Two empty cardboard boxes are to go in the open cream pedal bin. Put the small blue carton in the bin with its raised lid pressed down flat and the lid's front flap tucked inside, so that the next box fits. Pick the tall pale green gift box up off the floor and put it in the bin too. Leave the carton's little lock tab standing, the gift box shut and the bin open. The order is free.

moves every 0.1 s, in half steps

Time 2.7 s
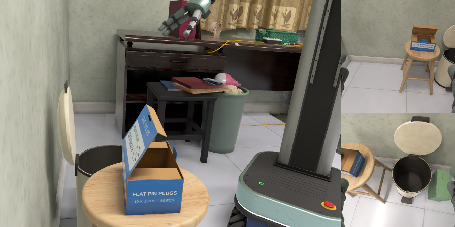C518 R504513494441573466453503588126t500425646i512574647m488574647e551455591 L650512404409529470469502595126t500575645i512426647m488426647e744459479

Rt500501500i500499500m500499500 L500498500
R494504507502500499500t500505500i500495500m500495500
R482510515507498495500
R471520526510496492500t500504500i500496500m500496500 L501500502
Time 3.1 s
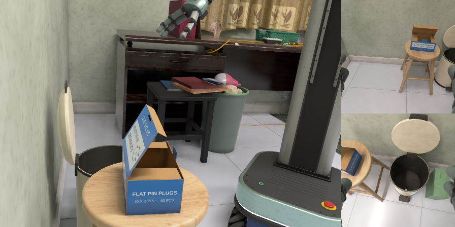C518 R502515496443576468452501588122t500430646i512569647m488569647e547453591 L650512404409529470469502595126t500575645i512426647m488426647e744459479

R459528534513496489500t500500501i500500499m500500499
R446534545515496484500t500509503i500493502m500493502
R433540555516498481500t500502500i500499500m500499500
R425542562516500481500t500509502i500493502m500493502
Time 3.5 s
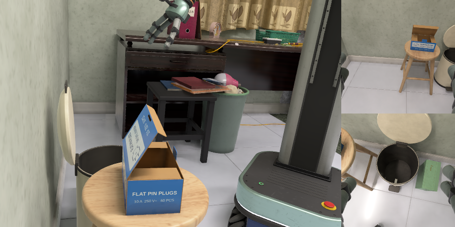C518 R489523507453585476450497587113t500435647i512565648m488565648e531437590 L650512404409529470469502595126t500575645i512426647m488426647e744459479

R424540565513502482500t500497498i500501499m500501499
R426538564510506486500t500506501i500495501m500495501
R424536566507508489500t500497498i500503499m500503499
R423534567503510490500t500496498i500503499m500503499
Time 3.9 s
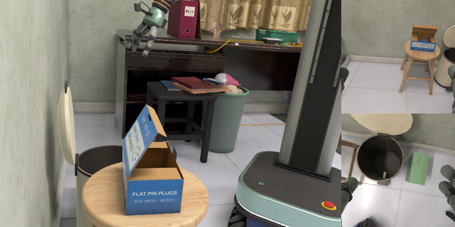C518 R473532521461591483454496589110t500436647i512564648m488564648e525431587 L650512404409529470469502595126t500575645i512426647m488426647e744459479

R422532565502514493500t500495498
R423532567499516496500
R423530567497518499500
R427524563497518503500
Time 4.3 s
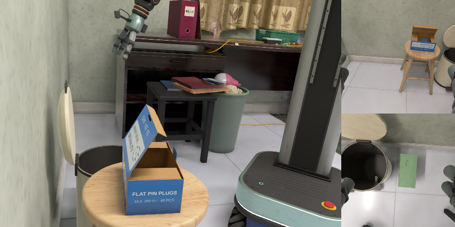C518 R456539535462592487465499594116t500433645i512566647m488566647e527438585 L650512405409529470469502595126t500575645i512426647m488426647e744459479

R440520552496516506500
R453514541496512506500
R468508529498510505500
R481502518
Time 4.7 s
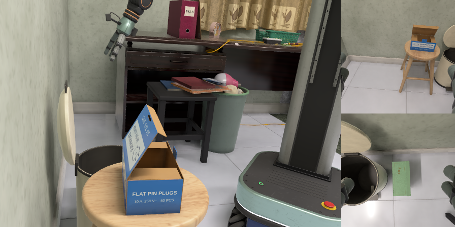C518 R446542543458590488473500596116t500433645i512566647m488566647e528443581 L650512405409529470469502595126t500575645i512426647m488426647e744459479

R494500507
hold
hold
hold
hold
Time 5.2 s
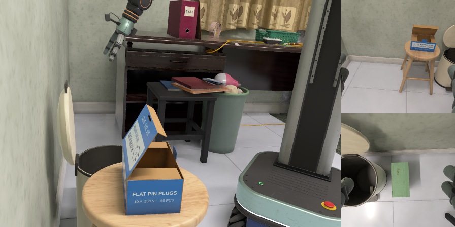C518 R446542543458590488473500596116t500433645i512566647m488566647e528444581 L650512405409529470469502595126t500575645i512426647m488426647e744459479

hold
R503496501
hold
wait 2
R500498500
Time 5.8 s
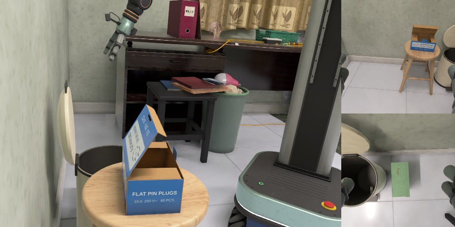C518 R446542543458590488473500596116t500433645i512566647m488566647e528444581 L650512405409529470469502595126t500575645i512426647m488426647e744459479

R500502500 L502502499
R502508499e500510500 L502510499e500510500
R502516499e499516503 L500516500e502518499
R500522500e499524503 L501522502e502524499
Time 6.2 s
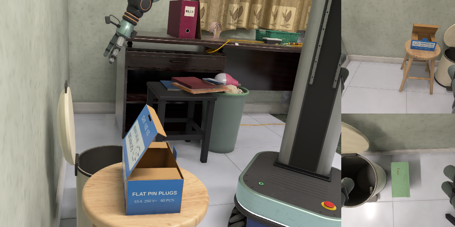C518 R446545543458590488473500596116t500433645i512566647m488566647e528446581 L650515404409529470469502595126t500575645i512426647m488426647e744461479

R500528500e500530500 L503528501e502530499
R501534502e501536502 L502536499e500538500
R503540501e500542500 L500542500e498544501
R500546500e503548497 L500548500e494548502
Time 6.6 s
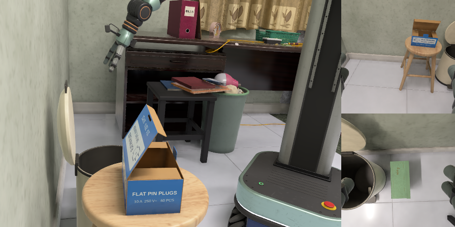C518 R446553543458590488473500596116t500433645i512566647m488566647e528454581 L650524404409529470469502595126t500575645i512426647m488426647e744469480

R500552500e506556493 L503552501e493550505
R500546500e503548497 L503546501e496546501
R503542501e502544499 L500542500e498544501
R502538499e501540502 L500538500e500540500
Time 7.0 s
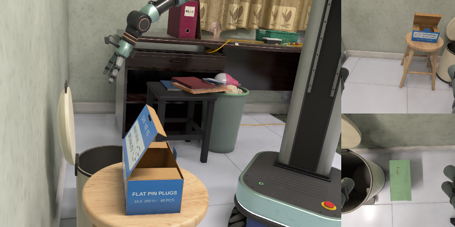C518 R446563543458590488473500596116t500433645i512566647m488566647e529464580 L650534404409529470469502595126t500575645i512426647m488426647e743479480

R502540499e501542502 L502542499e500542500
R500540500e501542502 L503542501e502542499
R501540502e501540502 L502540499e500542500
R501538502e501540502 L500538500e500540500
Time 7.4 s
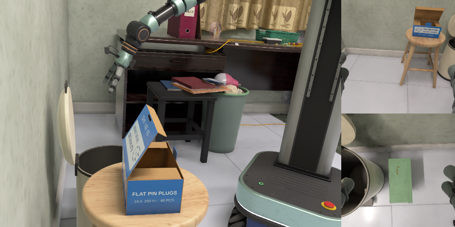C518 R446573543458590488473500596116t500433645i512566647m488566647e529474580 L650543404409529470469502595126t500575645i512426647m488426647e743488480

R500538500e500542500 L501540502e498542501
R500538500e500542500 L503542501e500542500
R502538499e501538502 L502538499e502540499
R502542499e501542502 L502542499e500542500
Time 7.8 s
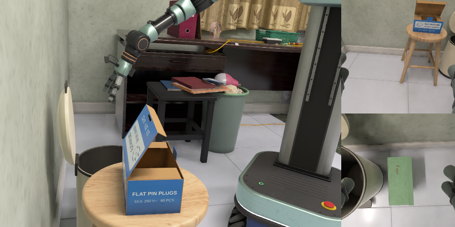C518 R446581543458590488473500596116t500433645i512566647m488566647e529482580 L650552404409529470469502595126t500575645i512426647m488426647e743497480

R501540502e501542502 L500542500e500544500
R501538502e499540503 L500540500e500542500
R500540500e500542500 L501540502e500542500
R502542499e500544500 L503542501e500542500
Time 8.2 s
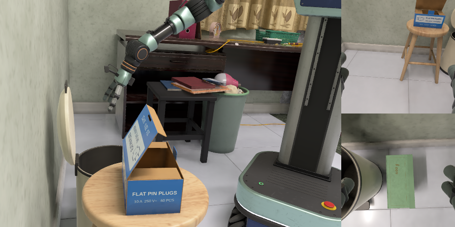C518 R446591543458590488473500596116t500433645i512566647m488566647e529492580 L650561405409529470469502595126t500575645i512426647m488426647e743506480

R502540499e501542502 L502540499e502542499
R500538500e500542500 L502540499e500542500
R501540502e500542500 L501542502e498542501
R501538502e501540502 L501540502e500542500
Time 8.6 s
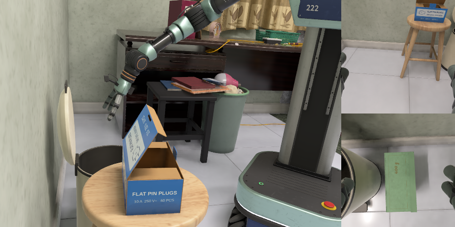C518 R446600543458590488473500596116t500433645i512566647m488566647e529501580 L650570405409529470469502595126t500575645i512426647m488426647e743515480

R500540500e500542500 L500540500e500542500
R500542500e502544499 L502542499e500544500
R502542499e502544499 L502544499e498544501
R502536499e501538502 L500538500e500540500
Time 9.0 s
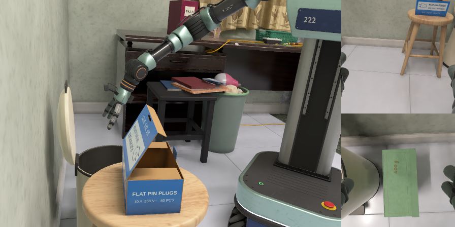C518 R446609543458590488473500596116t500433645i512566647m488566647e529510580 L650580404409529470469502595126t500575645i512426647m488426647e743524480

R502538499e501540502 L500538500e500540500
R500538500e500540500 L501540502e502540499
R500540500e500544500 L503542501e500542500
R500540500e500542500 L502540499e500542500
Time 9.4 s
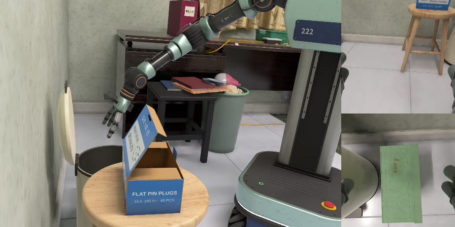C518 R446618543458590488473500596116t500433645i512566647m488566647e529519580 L650588405409529470469502595126t500575645i512426647m488426647e743533480

R501540502e501542502 L500540500e500542500
R501540502e501542502 L500540500e500542500
R500540500e501542502 L500542500e500542500
R500540500e500542500 L502542499e500542500
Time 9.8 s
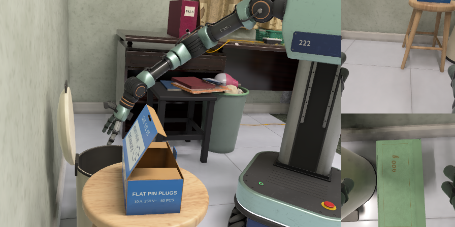C518 R446627543458590488473500596116t500433645i512566647m488566647e529528580 L650597404409529470469502595126t500575645i512426647m488426647e743543480

R500538500e500540500 L502540499e500540500
R502538499e499538503 L501538502e502540499
R502530499e496530508 L501530502e507534497
R501524502e496524508 L501526502e509528497
